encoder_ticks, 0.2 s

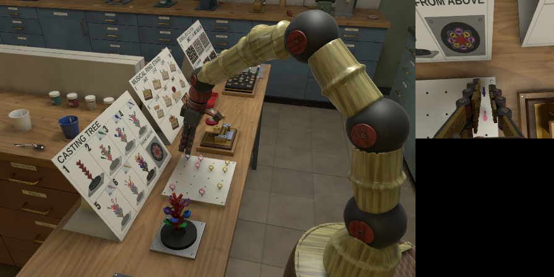R joints 36 15 27 84 12 43 -43, 584 -349 914, 24 0 -97, -1 -100 0, 15. Torso joints 110. Base. Camera 281 589 1594, 19 -81 -55, -97 -23 0
2453,2213,2360,3005,2181,2536,1559,15,110,0,0,2048

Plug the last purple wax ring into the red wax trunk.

2453,2215,2364,3007,2183,2529,1557,15,110,0,0,2048
